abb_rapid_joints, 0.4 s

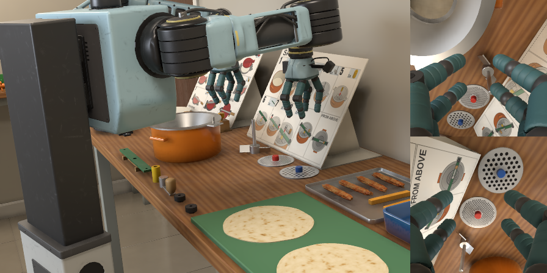R joints 94 19 -97 74 -85 86 45, 542 -66 153, 1 0 -100, -99 -16 -1, 53, tips 19 -35 131, 19 35 131, -19 35 131, -19 -36 131. L joints 111 40 -119 90 -74 76 51, 521 209 158, 0 0 -100, 99 13 0, 28, tips 19 22 130, 19 -21 130, -19 -21 130, -19 22 130. Torso joints 771. Base. Camera -544 -1079 490, 58 77 -25, 78 -62 -8
T_ROB_R: MoveAbsJ [94.0,18.9,-96.7,73.8,-85.3,85.6,45.1], vmax, fine, tool0;
T_ROB_R: g_MoveTo 52.9;
T_ROB_R: Set_thumb [18.6,-34.6,131.2];
T_ROB_R: Set_index [18.6,34.5,130.8];
T_ROB_R: Set_middle [-18.6,34.8,130.9];
T_ROB_R: Set_ring [-18.6,-35.5,131.3];
T_ROB_L: MoveAbsJ [111.0,40.1,-118.7,90.2,-73.6,75.8,51.5], vmax, fine, tool0;
T_ROB_L: g_MoveTo 27.5;
T_ROB_L: Set_thumb [18.6,22.3,130.2];
T_ROB_L: Set_index [18.6,-21.4,130.2];
T_ROB_L: Set_middle [-18.6,-21.5,130.1];
T_ROB_L: Set_ring [-18.6,21.7,130.0];
Set_torso [771.1];
Set_base [0.0,0.0,0.0];

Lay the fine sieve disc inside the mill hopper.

T_ROB_R: MoveAbsJ [95.5,43.9,-97.5,99.0,-86.8,85.8,45.3], vmax, fine, tool0;
T_ROB_R: g_MoveTo 53.4;
T_ROB_R: Set_thumb [18.6,-34.8,131.2];
T_ROB_R: Set_index [18.6,34.9,130.8];
T_ROB_R: Set_middle [-18.6,34.8,130.8];
T_ROB_L: MoveAbsJ [104.3,23.2,-115.3,82.5,-74.0,72.6,54.4], vmax, fine, tool0;
T_ROB_L: g_MoveTo 25.1;
T_ROB_L: Set_thumb [18.6,22.8,130.9];
T_ROB_L: Set_index [18.6,-22.9,131.5];
T_ROB_L: Set_middle [-18.6,-23.0,131.4];
T_ROB_L: Set_ring [-18.6,22.4,131.3];
Set_base [-0.1,0.2,0.0];
